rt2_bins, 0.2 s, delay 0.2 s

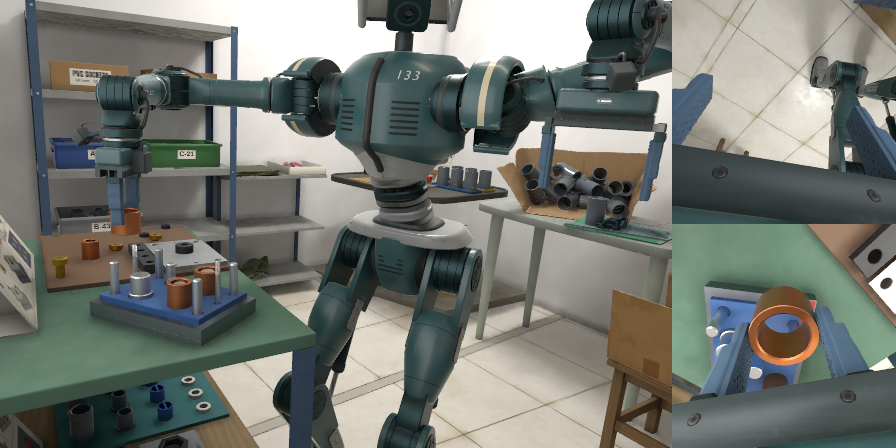R 499 -289 154, 0 0 -100, -86 -52 0, 50. L 293 425 279, 0 0 -100, 0 -100 0, 110. Base. Camera 1037 505 361, -82 -53 -22, -55 83 5

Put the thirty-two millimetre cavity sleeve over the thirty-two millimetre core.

0 141 156 123 128 128 121 161 128 128 128 128 128 128 0 128 128 128
